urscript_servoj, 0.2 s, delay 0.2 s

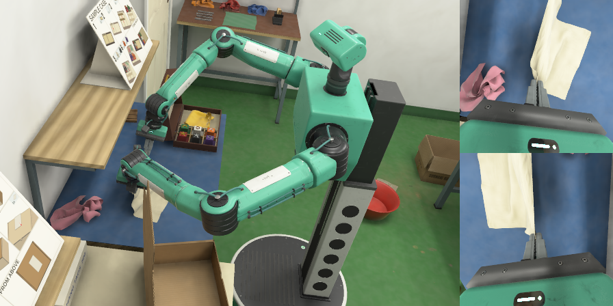R joints 102 12 -127 77 -71 49 -34, 699 -36 898, 15 14 -98, 99 -1 15, 2. L joints 79 39 -90 81 95 -61 -54, 702 180 889, 12 -37 -92, -99 1 -14, 2. Torso joints 645. Base. Camera 417 1350 2007, -3 -79 -61, -99 -6 13
servoj([1.7860, 0.2178, -2.2136, 1.3383, -1.2407, 0.8602, -0.5892]) # right
rq_move(251) # right
servoj([1.3726, 0.6830, -1.5735, 1.4057, 1.6581, -1.0721, -0.9452]) # left
rq_move(250) # left
set_torso([0.645])
set_base([0.000, 0.000, 0.0000])

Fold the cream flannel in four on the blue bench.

servoj([1.7690, 0.2006, -2.2112, 1.3125, -1.2665, 0.8643, -0.4787]) # right
rq_move(248) # right
servoj([1.3378, 0.5868, -1.5700, 1.2245, 1.6743, -1.0896, -1.1016]) # left
rq_move(247) # left
set_torso([0.644])
set_base([0.000, 0.000, 0.0001])
